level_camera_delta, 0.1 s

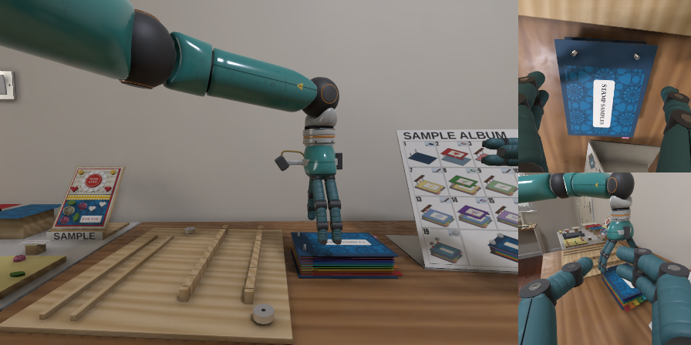R 322 -1 334, -92 0 39, 39 0 92, 26, tips 0 -22 145, 12 21 147, -12 21 146. L 115 132 478, 2 100 0, 1 0 100, 126, tips 0 75 146, 12 -74 146, -12 -74 146. Base. Head 36 4. Camera 213, 0 8 100, 100 0 0

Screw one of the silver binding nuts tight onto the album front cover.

R500500500500500500501t500500500i500500500m500500500 L500496499500500500499t500498500i500502500m500502500 B500500500
